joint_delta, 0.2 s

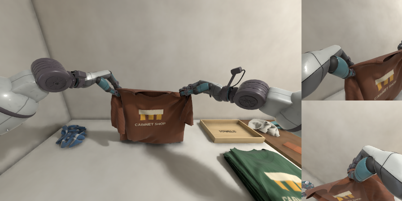R joints 113 70 -69 118 68 -26 98, 764 -167 382, 24 92 -32, 97 -22 9, 0, tips 20 46 153, 31 61 154, 5 59 153. L joints 102 60 -46 120 63 -53 51, 760 169 381, 38 -47 -79, -85 15 -50, 0, tips 21 -51 154, 31 -66 156, 6 -63 154. Torso joints 353. Base. Head 0 22. Camera 253 0 541, 93 0 -37, 0 -100 0

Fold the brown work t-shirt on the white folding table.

R472522500531467512521500t506536484i496476489m502491495 L466526505532499519520500t505462482i497527488m501510495 B500500500 E500499
